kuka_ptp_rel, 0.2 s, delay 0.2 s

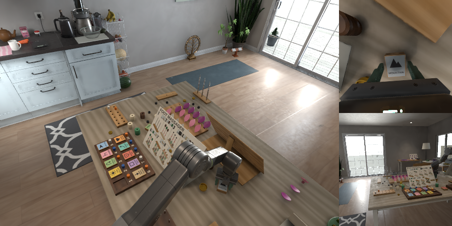R joints -13 77 44 0 59 -24, 751 87 26, 0 0 -100, 60 -80 0, 66. Torso joints 532. Base. Camera 164 -209 1042, 42 63 -65, 84 -54 3

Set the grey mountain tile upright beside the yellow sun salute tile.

PTP_REL {A1 -0.01, A2 0.00, A3 -0.12, A4 -0.03, A5 0.20, A6 0.00}
GRIP(42.2)
